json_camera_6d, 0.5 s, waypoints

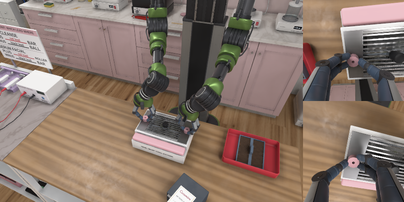R -31 81 1053, 6 73 68, 99 1 -10, 17, tips 0 -19 144, 12 15 146, -12 14 145. L 164 130 987, 5 74 68, -84 -33 43, 17, tips 0 18 144, 12 -15 146, -12 -16 146. Base. Camera 887, -5 -73 -69
{"right": {"position": [-0.031, 0.081, 1.053], "rotation": [0.081, -0.683, 0.726, 0.995, 0.011, -0.101], "gripper": 0.017, "thumb": [0.000, -0.019, 0.144], "index": [0.012, 0.015, 0.146], "middle": [-0.012, 0.014, 0.145]}, "left": {"position": [0.164, 0.130, 0.987], "rotation": [-0.540, 0.590, -0.600, -0.840, -0.333, 0.429], "gripper": 0.017, "thumb": [0.000, 0.018, 0.144], "index": [0.012, -0.015, 0.146], "middle": [-0.012, -0.016, 0.146]}, "base": [0.000, 0.000, 0.000]}

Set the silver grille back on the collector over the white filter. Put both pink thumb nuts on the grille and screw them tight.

{"right": {"position": [-0.031, 0.080, 1.053], "rotation": [0.958, -0.228, 0.172, 0.282, 0.650, -0.706], "gripper": 0.002, "thumb": [0.000, 0.007, 0.131], "index": [0.012, -0.004, 0.137], "middle": [-0.012, -0.003, 0.138]}, "left": {"position": [0.164, 0.130, 0.987], "rotation": [-0.978, -0.109, 0.180, 0.206, -0.676, 0.708], "gripper": 0.002, "thumb": [0.000, -0.009, 0.130], "index": [0.012, 0.004, 0.137], "middle": [-0.012, 0.004, 0.137]}, "base": [0.000, 0.000, 0.000]}
